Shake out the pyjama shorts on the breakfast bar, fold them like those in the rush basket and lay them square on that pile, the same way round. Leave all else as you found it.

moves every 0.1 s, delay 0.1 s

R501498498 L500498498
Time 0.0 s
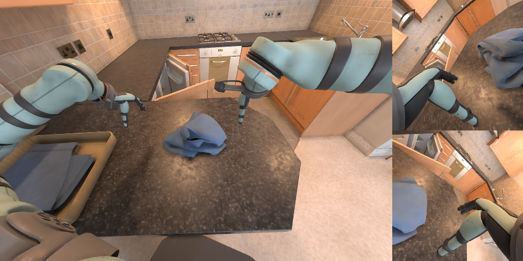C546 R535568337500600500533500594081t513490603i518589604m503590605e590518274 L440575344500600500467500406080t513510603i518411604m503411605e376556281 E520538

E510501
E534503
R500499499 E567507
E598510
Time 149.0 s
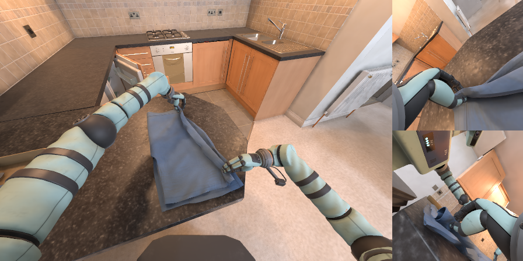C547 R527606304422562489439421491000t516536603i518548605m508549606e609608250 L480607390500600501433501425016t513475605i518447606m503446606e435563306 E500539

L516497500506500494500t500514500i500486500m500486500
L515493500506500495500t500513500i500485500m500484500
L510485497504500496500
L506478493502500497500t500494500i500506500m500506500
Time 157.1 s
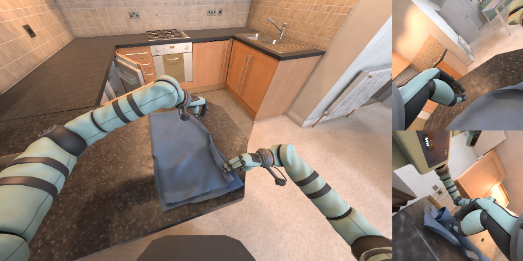C547 R527606304422562489439421491000t516536603i518548605m508549606e609608250 L505588354516598514425521437002t513468605i518453605m503453606e416566301 E500539

R498498499501500496500t502531481i498476487 L496498497500499500500t500502500i500498500m500497500
R497498498501500492500t501521489i498484492m496491495 L492497495500498500500t500508500i500492500m500492500
R497498498501500490500t498500498i499500498m496502498 L490496494499497501500t500513500i500487500m500487500
R497498499502500490500t498484502i501511500m497510500 L490496494499497501500t500517500i500483500m500484500
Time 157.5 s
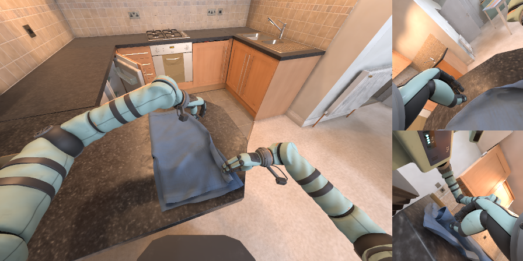C547 R526606303428569490432428491001t514535603i515549605m504548605e611605252 L502588353515598513427520435015t513474605i518447605m503447605e414566300 E500539

R498498499502500490500t498481502i502513500m499512500 L490496493499498500500
R498497499501500490500t499481502i502512501m500512501 L489497493499498500500
R497498498501500490500t499491500i501505500m500505500 L490496494499497501500
R497498498502500489500t500498500 L490496494499497501500
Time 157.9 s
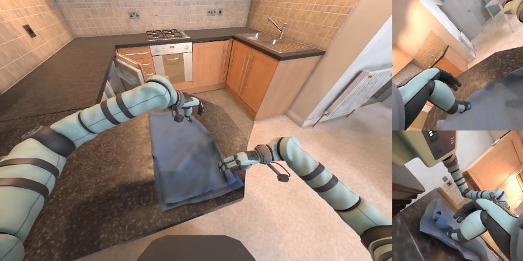C547 R526606303440579491421439489032t513517605i518561605m504561605e614600256 L498587351514598513430519432039t513487605i518434605m503435605e410564299 E500539

R498498499502500488500i500499500 L489496493500497501500
R498498499502500488500t500499500i500502500m500502500 L488496492500497501500
R497498499502500488500t500494500i500506500m500507500 L488496492499497501500
R497498500502500487500 L488496493499496500500
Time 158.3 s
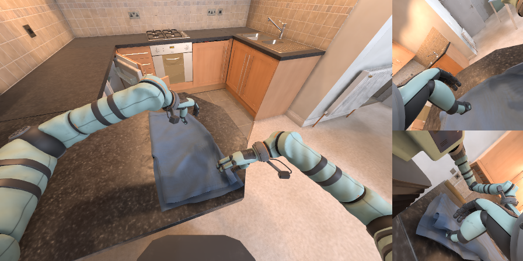C547 R525606303455589494412455487034t513516605i518563605m504563605e616593262 L493586348512599513433517428040t513487605i518434605m503435605e405563297 E500539

R498499500502500486500 L488496492499496500500
R498500500502500486500 L487496492499496501500
R497500500502500486500 L487496491498496501500
R498499500502500486500 L487496491498496501500
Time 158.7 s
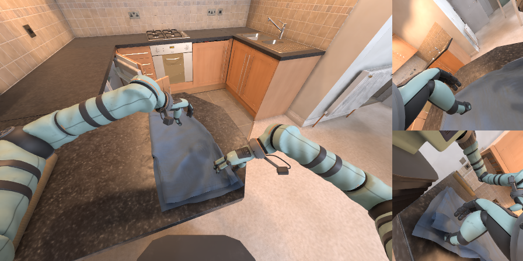C547 R525607304476597497404475486043t512511605i518567605m504568605e615585270 L487585344510599511437515424040t513487605i518434605m503435605e401561294 E500539

R504500502501500490500 L487497491499496501500
R510500504500500494500 L487497491499496501500
R517500505500500496500 L487497490499496502500
R521500506501500496500 L487497490499495502500
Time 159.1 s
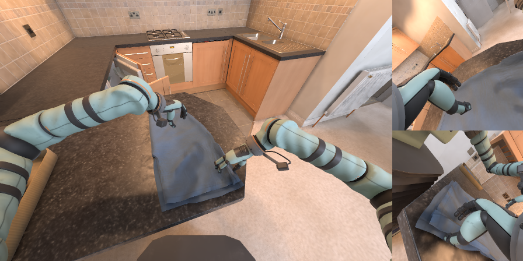C547 R530608306487599498402487486043t512511605i518567605m504568605e617580272 L482584341508599511442513420040t513487605i518434605m503435605e396558292 E500539

R522500507501500496500 L487497490499495501500
R521499507501500497500t500498500i500502500m500502500e505495494 L487498490498495501500t500502500i500498500m500498500
R518499506501500497500t500492500i500508500m500507500e504497495 L487498490498495501500t500508500i500492500m500492500
R514498506500501497500i500508500m500508500 L487498491499494501500t500513500i500487500m500487500
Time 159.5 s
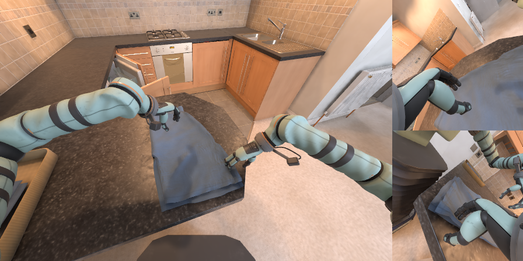C547 R539609310492600499401492486048t512509605i518569605m504570605e620578270 L476584337506599509448511415044t513489605i518432605m503433606e392556288 E500539

R507493506500503499500m500506500 L488499491499494500500t500513500i500487500m500487500
R501488506500505500500 L488499490499494500500i500492500
R498482507500506500500 L488499490498494501500
R497477509500507500500 L488498490498494501500
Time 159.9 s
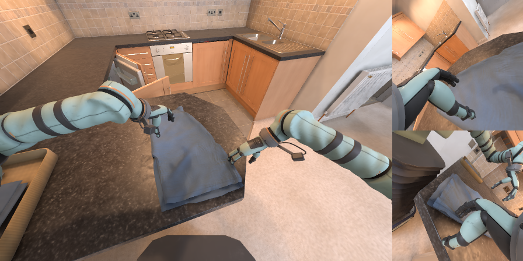C547 R540604313493600499401493493059t512504605i518575605m504576605e620574271 L470584333504600507457509410069t512502605i518419606m503420606e388553285 E500539

R497477510500507500500 L489498490499494501500
R497478511500507500500t500497500i500503500m500502500 L489499491499493500500
R496482511500507499500t500494500i500505500m500505500 L489499491499494500500
R495487510500507499500 L490499491499494501500
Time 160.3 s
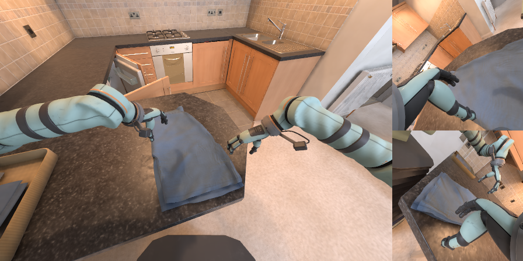C547 R539595318493600500400493504064t512501605i518578605m503578605e619569275 L466584329503600506466507406070t512502605i518419606m503420606e385551282 E500539

R494489509501508499500 L490499491498494501500
R493490509500509499500 L491499491498495500500
R492491509500510499500 L492500491499495500500
R491492509500509499500 L492500491499494501500
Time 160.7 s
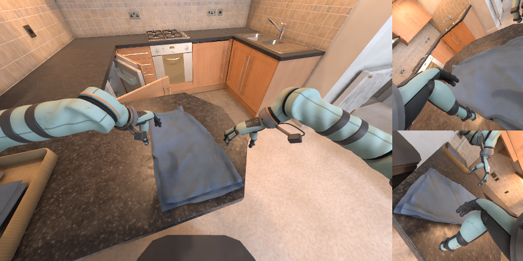C547 R536591323495600500402495517070t512498605i518580605m503580605e618566278 L462584326502600505474505404070t512502605i518419606m503420606e383548279 E500539

R490492508500508499500 L492499492499495501500
R489493508500508499500 L493499493499495500500
R489493508500508499500 L493500493499495500500
R489493508500507499500 L494500493499496500500
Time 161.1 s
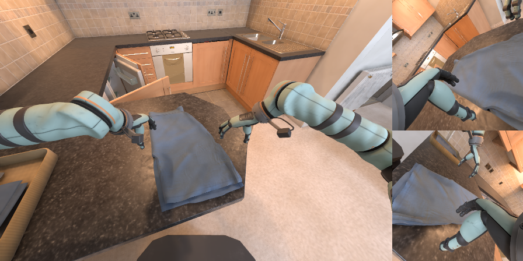C547 R532589327497600500404497529070t512498605i518580605m503581605e614564283 L458585323501600503482503402070t512502605i518419606m503420606e381546277 E500539

R489494507501507500500 L494499493499496500500
R489495507501507500500 L495499493499496501500
R488495507500507499500 L496500494499496501500
R488496506500506499500 L496500494499496500500
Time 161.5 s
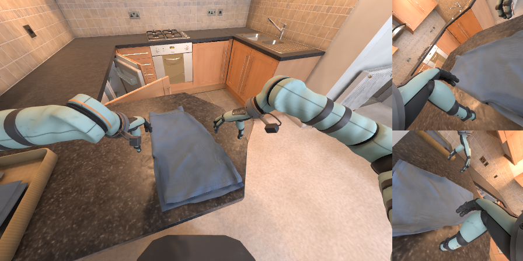C547 R526587331498600500408498539070t512498605i518580605m503581605e610562287 L456585320501600502488502401070t512502605i518419606m503420606e380545276 E500539

R489497506500506499500 L495500494499496500500
R489497506500506499500 L495500495500497500500
R489497506500505500500 L497500495500497500500
R489497505500505500500 L497500494499497501500
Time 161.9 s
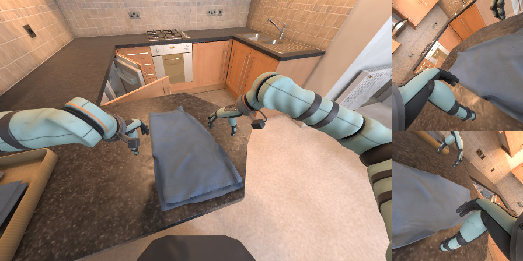C547 R521586334499600500412499547070t512498605i518580605m503581605e606561291 L454586318501600501493501400070t512502605i518419606m503420606e380544274 E500539

R489498505501505499500 L497500494499497501500
R490498505501505499500 L497500495500497500500
R494498503500503500500 L499499497500498500500
hold
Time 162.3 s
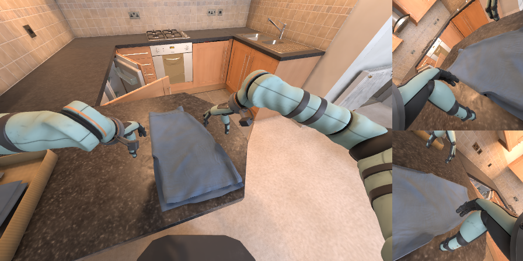C547 R517586336500600500415500553070t512498605i518580605m503581605e602560294 L453586316500600500497500400070t512502605i518419606m503420606e380543274 E500539

hold
hold
hold
hold
R501499499
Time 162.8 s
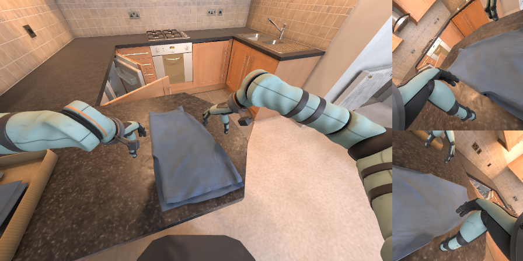C547 R518586336500600500415500553070t512498605i518580605m503581605e602560294 L453586316500600500497500400070t512502605i518419606m503420606e380543274 E500539

hold
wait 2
R498501499500504500500t500505500i499494500m500495500 L505501501500498500500t500496500i500504500m500505500
R496504499500508500500 L510504503500497500500
R495506499501511501500i500494500m500495500 L513506504501496500500t500496500i500504500
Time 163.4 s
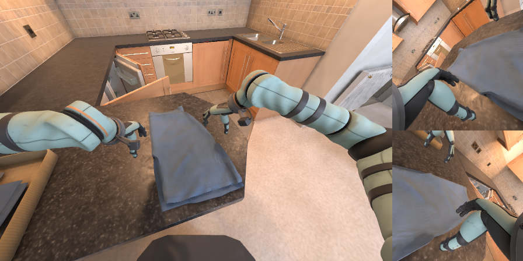C547 R517587336500600500417500556065t512500605i518577605m503578605e601560295 L455587317500600500499500400066t513500605i518421606m503422606e382544277 E500539

R494508499501513501500t500504500m500495500 L514508504501495500500t500496500i500504500m500504500
R493510498501514500500i500497500m500499500 L515510504500494500500t500496500i500504500
R493512498501515500500t501515500i500490500m500495500 L515512504501493500500t500497500i500501500m500501500
R494515498500517501500t500501500i500499500m500499500 L513515504501492500500t501485499i500509500m500505499
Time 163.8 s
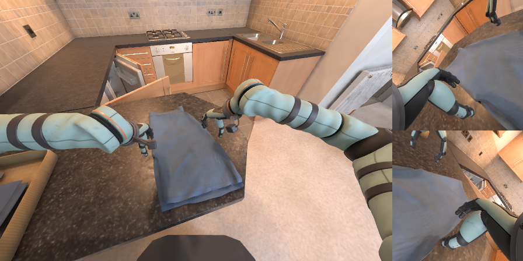C547 R514592336500600501430499572056t512504605i518572605m504574605e599561296 L460592319500600501507501400057t513496605i518426606m503426606e389547286 E500539

R495516498500517501500t501511500i500494500m500495500 L511516504501493500500t500499500i500501500m500501500
R495516498501514500500t500495500i500505500m500501500 L509516503501495500500t501487499i500509499m500505499
R496517498501511500500 L507516501500496500500t500506500i500497500m500498500
R497516498500508500500 L504516500
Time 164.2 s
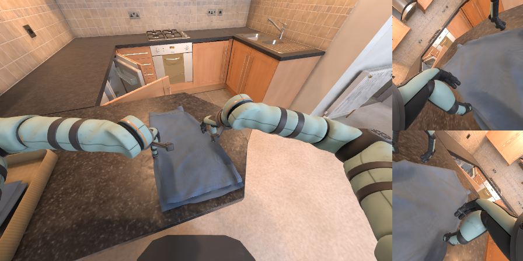C547 R512599336499600502449498586047t513511605i518569605m504571605e596565297 L465599321499600502517502401043t513487605i518432605m503430605e395552291 E500539

R498515498500505500500 L503515500t499508500i500495500
R499514498500503500500 L502514500m500499500
R500511498500502500500 L501512499
R500506499 L501506498
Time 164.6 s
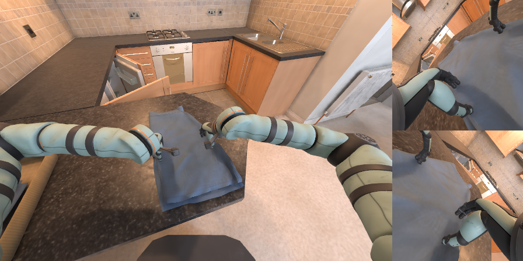C547 R511607335499600501455499589054t513506605i518572605m504573605e594569297 L466607322499600501518501402054t513494605i518428605m503427605e396557291 E500539

hold
hold
hold
L500499499
R500500499 L500500499
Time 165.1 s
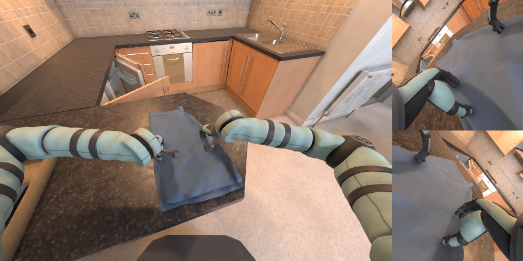C547 R511608335499600501455498590054t513506605i518572605m504573605e594570297 L466608322499600501518501402054t513494604i518427605m503427605e396558291 E500539

R500501499 L500500499
L500500499
hold
R500500499 L501500499
